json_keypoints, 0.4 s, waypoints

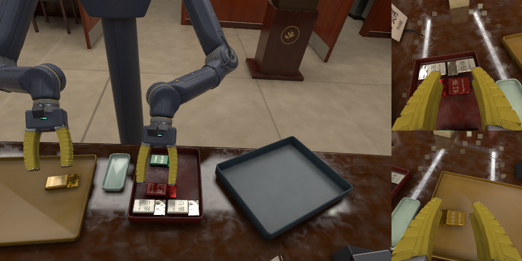R 697 -185 870, 74 2 -68, 2 -100 0, 62. L 764 91 840, 73 -16 -66, -22 -98 0, 65. Camera 1220 64 1426, -73 20 -65, 20 98 8
{"right": {"points": [608.1, -186.7, 950.7, 695.7, -143.6, 869.6, 697.4, -225.6, 869.5]}, "left": {"points": [676.3, 110.8, 919.1, 755.0, 50.0, 839.7, 773.3, 132.9, 839.7]}}

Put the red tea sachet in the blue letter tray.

{"right": {"points": [608.2, -186.4, 950.4, 695.9, -144.0, 869.4, 697.5, -225.4, 869.3]}, "left": {"points": [676.4, 110.8, 890.4, 755.2, 50.3, 810.9, 773.3, 132.5, 810.9]}}
